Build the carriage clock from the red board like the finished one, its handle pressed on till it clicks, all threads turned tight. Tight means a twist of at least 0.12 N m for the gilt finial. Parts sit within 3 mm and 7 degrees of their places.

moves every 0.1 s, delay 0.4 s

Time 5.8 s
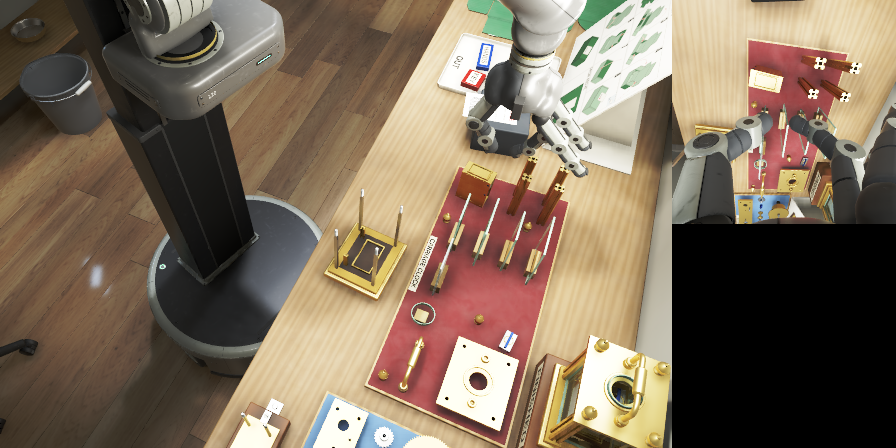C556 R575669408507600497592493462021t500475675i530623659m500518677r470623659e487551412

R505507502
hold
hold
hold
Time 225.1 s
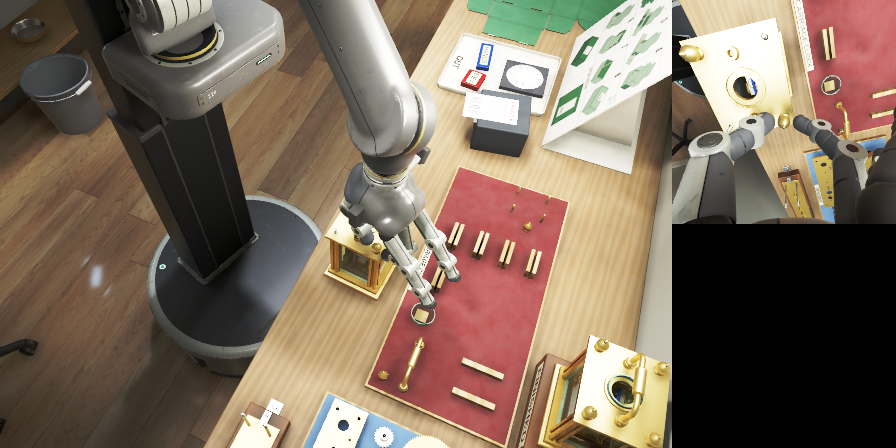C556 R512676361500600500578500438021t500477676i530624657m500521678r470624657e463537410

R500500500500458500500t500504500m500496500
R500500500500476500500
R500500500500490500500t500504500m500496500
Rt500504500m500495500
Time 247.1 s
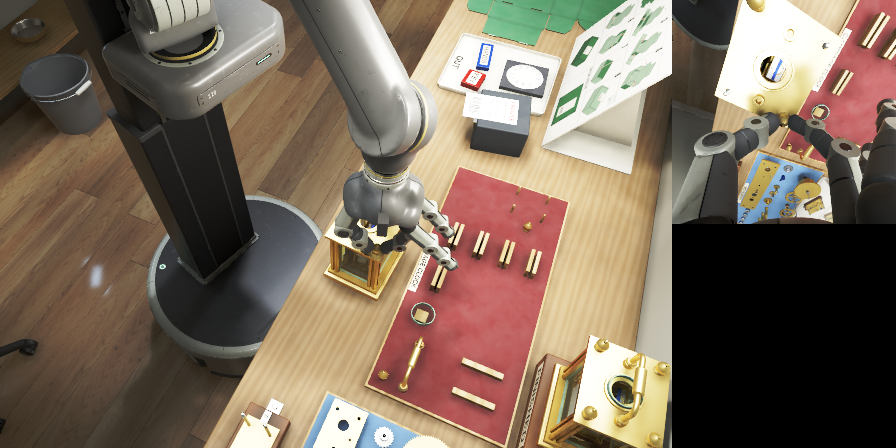C556 R513676361500600500596500472009t500482675i530611668m500514678r470612667e461537408

R501501501500552500500
R501501501500552500500r500497502
R500501501500552500500
R500502501500552501500t500514494m500475488r500496502
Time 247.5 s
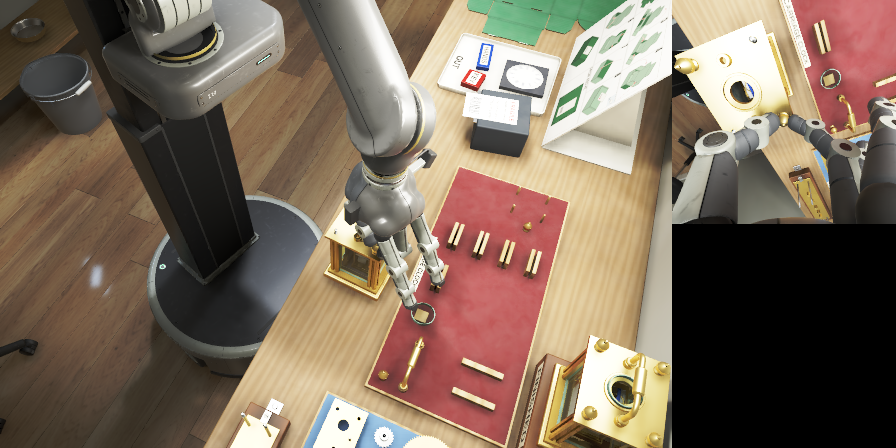C556 R512676361500600501545500411008t500483675i530604672m500514678r470607671e465537412

R499503501500553501500t500509497i500500499m500482492r500500499
R499504502501553500500t500505499i500502498m500487495r500502498e510503508
R498504503501552500500t500501500i500504497m500493497r500502499e510503507
R498504503501552501500t500499501i500507496m500495499r500504497
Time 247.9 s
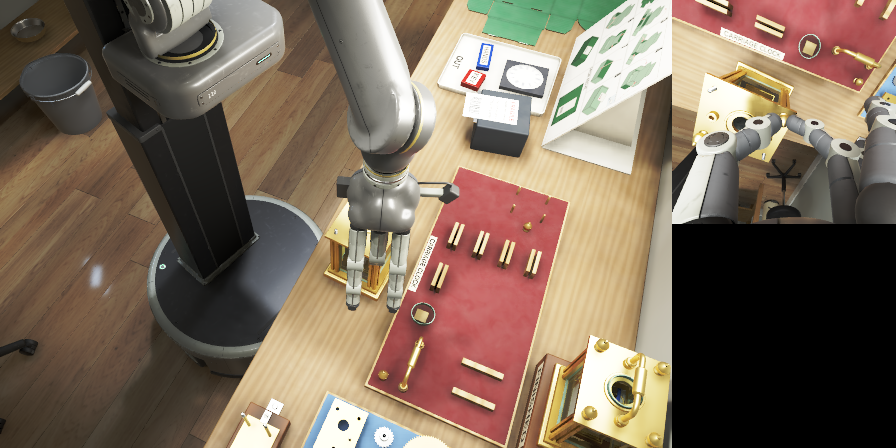C556 R513675361501600500477500403004t500485674i530602674m500513677r470605672e469537416

R499504504501552501500i500509495r500505496
R500504504500552500500t500501500i500508495r500507495
R500504504500552500500i500506496m500495498
R501504504501542500500i500504497r500505497
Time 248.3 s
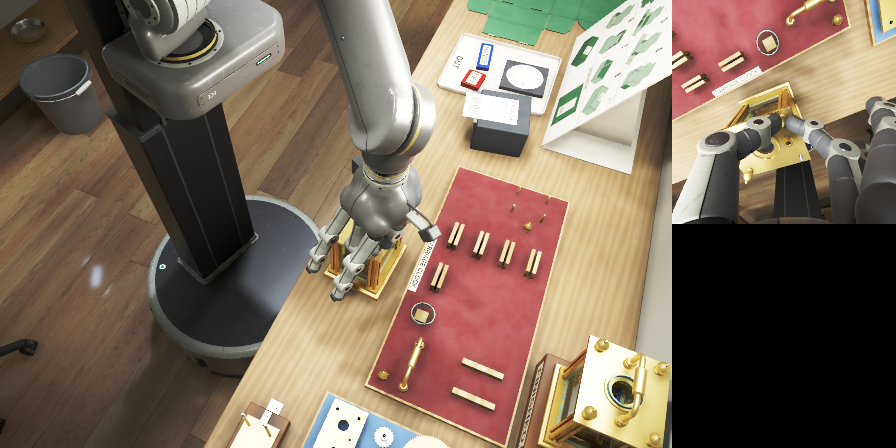C556 R513675360501600500409500459004t500485675i530605671m500512676r470606671e475538422

R502504503501523500500
R501503501500509501500
R501503501
hold
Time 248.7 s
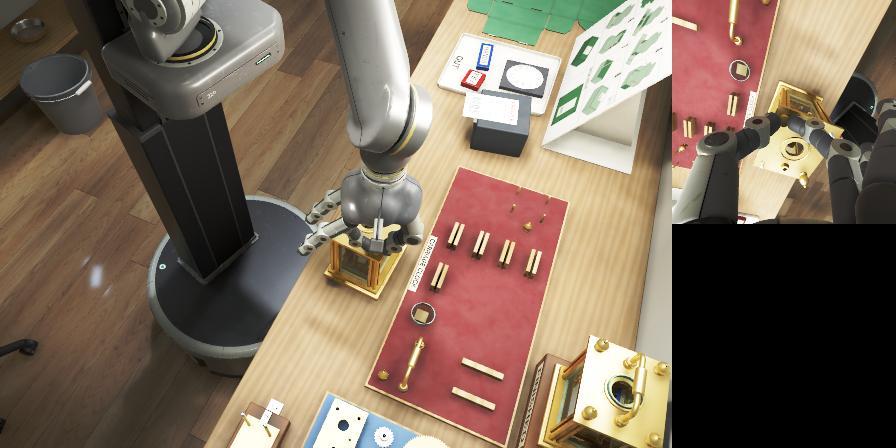C556 R512675361501600500405501532007t500484675i530613666m500514677r470613666e480540427

hold
Rt500501500m500496499
Rt500501500m500499500
Rt500498500m500501500
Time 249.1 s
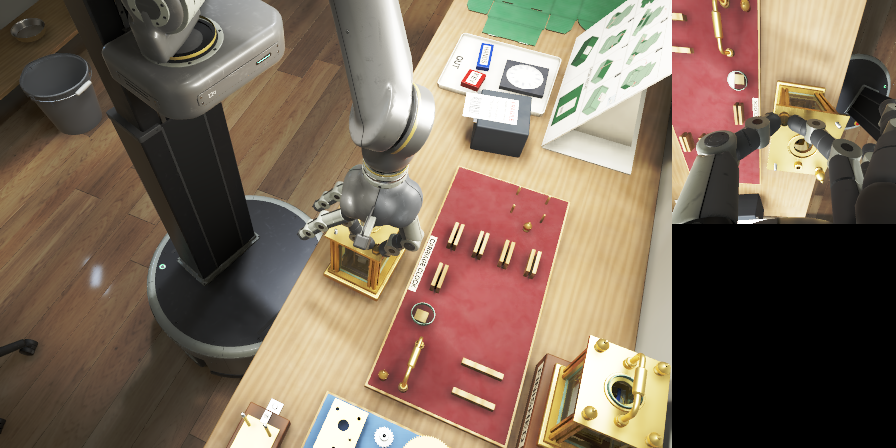C556 R512675361500600500408500540007t500484675i530614665m500515677r470614665e482540428

Rt500497500m500503500
Rt500495500m500504500
R500502501
Rt500497500m500502500
Rt500497500i500501499r500501499
Ri500506496r500505496
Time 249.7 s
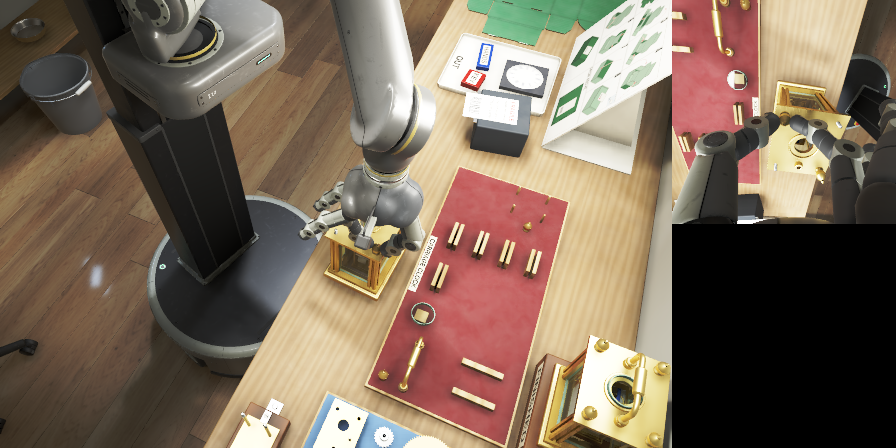C556 R513676361500600500408500540012t500482675i530614665m500518677r470614665e482540428

Ri500508494m500501500r500508494
R500495500i500508494r500508494
R500485500t500499500i500504496
R497482496t500498501i500503497m500502501r500502498
R493487490500501499500r500501499
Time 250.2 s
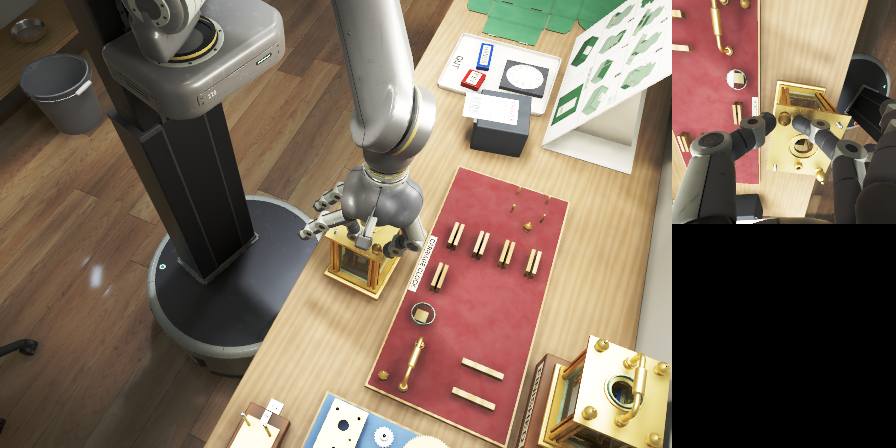C556 R513676361500600500408500539019t500478675i530618663m500520677r470617663e482540428

R488498481501505500500t500498500
R482508471501511500500i500501499m500501500r500501499
R481516462500517500500t500499500
R485520457500522500500
